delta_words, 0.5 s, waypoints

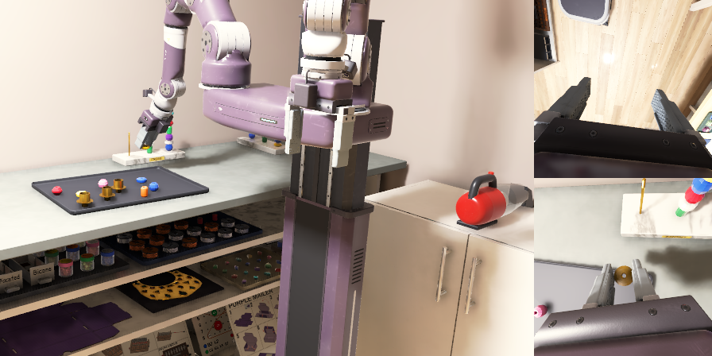R -368 437 1945, -44 85 30, 58 1 82, 30. L 93 225 998, 0 100 0, 69 0 -73, 94. Base. Camera 534, 1 26 96, 100 -5 0

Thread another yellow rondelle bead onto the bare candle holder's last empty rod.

R left 49 up 36 away 92 ccw 2 close 8 L right 0 tipaway 0 B500500500
